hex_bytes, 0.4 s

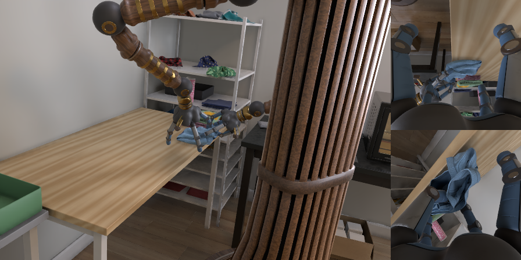R 133 572 1749, -78 56 29, -52 -83 20, 2, tips 0 -10 176, 115 0 177, 0 12 176, -115 0 177. L 23 527 1523, 17 87 47, -88 35 -33, 195, tips 0 110 179, 110 0 179, 0 -110 179, -110 0 179. Base. Camera 1427, 3 32 95, 100 -9 0

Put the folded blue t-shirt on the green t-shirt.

80D91A7E08E08187F5FFF800800800800800800800800800800800800800800800800800800000800800800800800800800800800800800800800800800
